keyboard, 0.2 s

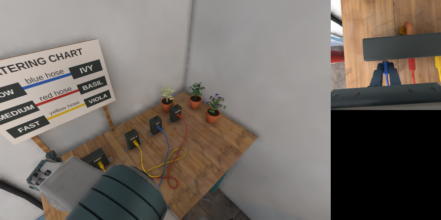R -374 626 241, -21 94 26, 76 -1 65, 13. Base. Head 46 43. Camera 1549, 0 68 73, 100 0 0

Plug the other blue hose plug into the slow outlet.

> a3 w4 x13
